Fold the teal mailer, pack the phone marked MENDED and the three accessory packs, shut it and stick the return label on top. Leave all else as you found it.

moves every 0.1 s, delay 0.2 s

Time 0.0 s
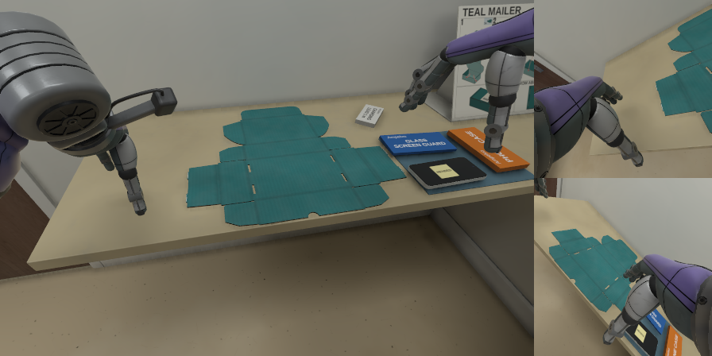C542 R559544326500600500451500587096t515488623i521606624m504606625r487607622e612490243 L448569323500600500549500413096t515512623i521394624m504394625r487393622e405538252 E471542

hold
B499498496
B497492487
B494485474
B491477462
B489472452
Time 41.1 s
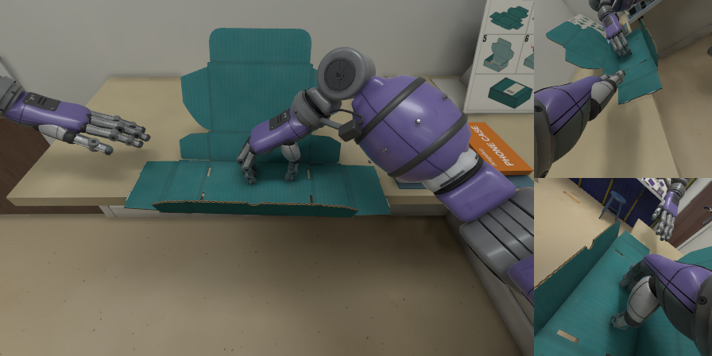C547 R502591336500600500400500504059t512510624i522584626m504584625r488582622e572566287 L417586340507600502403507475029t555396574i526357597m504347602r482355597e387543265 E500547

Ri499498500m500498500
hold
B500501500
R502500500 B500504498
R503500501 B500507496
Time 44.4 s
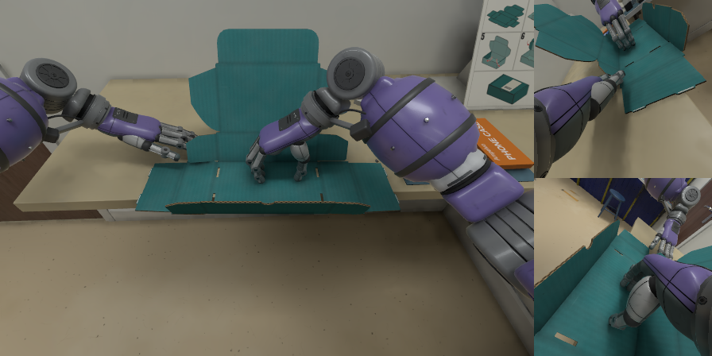C547 R506593337500600501400500500056t515511625i521581625m504581625r488582622e574566286 L439598350508600502402508482029t555396574i526357597m504347602r482355597e398550276 E500547

L529488486500513503500i502499499
Rt500503499i500499500m500499500 L532492492499510504500i502499499m500501502e508494510
Rt500507499i500496499 L529496498499506504500
Rm500498500 L525498502499503503500m501499500
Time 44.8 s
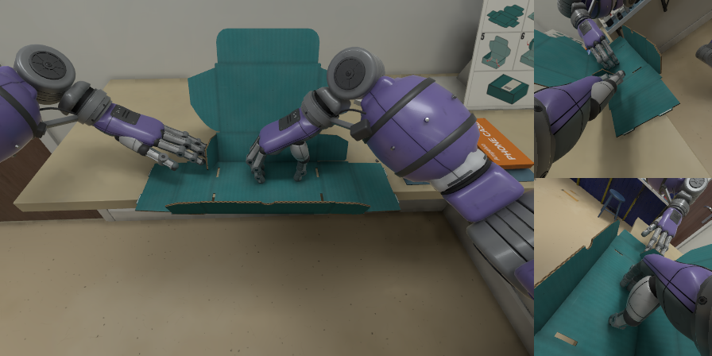C547 R506593337500600501400500500056t515511625i521581626m504582625r488582622e574566286 L447593342504600501400504499029t555396574i527357597m503348603r482355597e398548277 E500547

Rt500506500i500497500m500499500 L515500503500502502500i499500500m500499499
Rt500505500i500498500 L505501502
Rt500504500i500499500 L491504499500499499500
Rt500503500m500500501 L481508497500497497500
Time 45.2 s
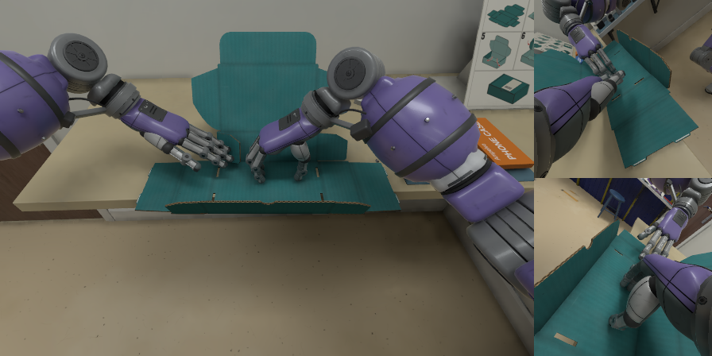C547 R505593337500600501400500500056t515510624i521581625m504581625r488582622e574566286 L455592342500600500400500504029t555396574i527356597m504347603r483355598e402547280 E500547

Rt500502500i500500501 L473511498500496496500r499500500
L472513501500495496500
Rm500501500 L474513504499492496500
Ri500501500 L478512508500490497500
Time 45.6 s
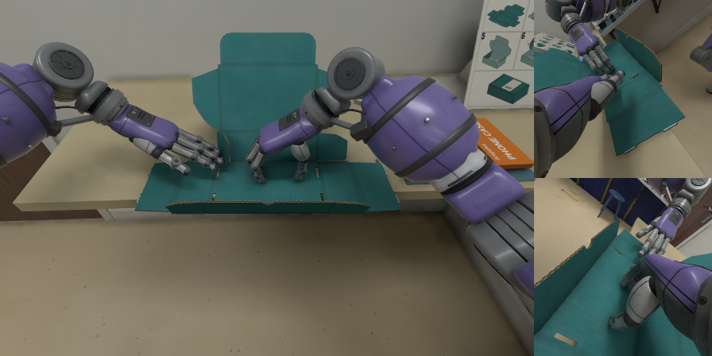C547 R506593337500600501400500500056t515510624i521580625m504581625r488582622e574566286 L449594341503600501400503501030t555396574i526356597m504347602r483355597e398548276 E500547

Rt500501500 L489510518500490495500
L501508528501490493500
L508507534502490491500e518505516
L509506533502491491500
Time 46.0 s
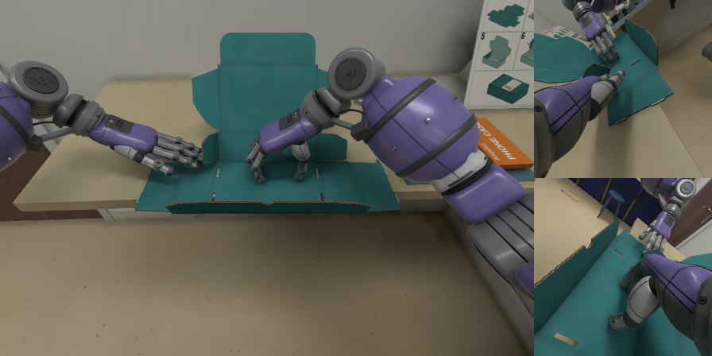C547 R506593337499600501400499500056t515510624i521581625m504581625r488582622e574566286 L441599346511599501401511487030t555396574i526356597m504347602r482355597e398552275 E500547

L514504526502495493500
L519503517501499497500
L524501510501502499500
L524499505500503500500
